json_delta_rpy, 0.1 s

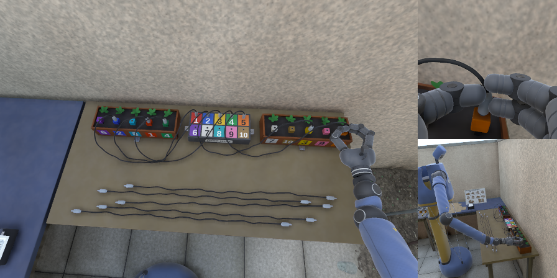R 840 -808 131, 99 -6 -11, -4 -99 15, 0, tips 0 -13 159, 15 6 158, -15 12 160. Base. Camera 423 -278 927, 40 2 -91, 2 -100 -1

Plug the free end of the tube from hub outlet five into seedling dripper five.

{"arm": {"position": {"x": -0.4, "y": 0.0, "z": -4.2}}}
